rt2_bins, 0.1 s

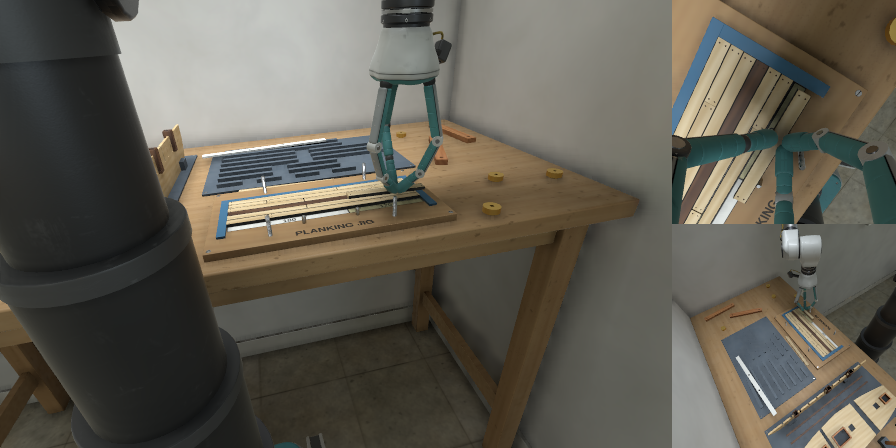R 197 -312 869, 4 1 -100, -100 0 -4, 2, tips 0 -13 198, 4 3 199, -4 3 199. Base. Camera -242 -130 1070, 86 -17 -49, -23 -97 -6

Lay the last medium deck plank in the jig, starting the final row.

0 128 128 128 128 128 128 247 128 128 128 128 128 128 128 128 128 128 128 128
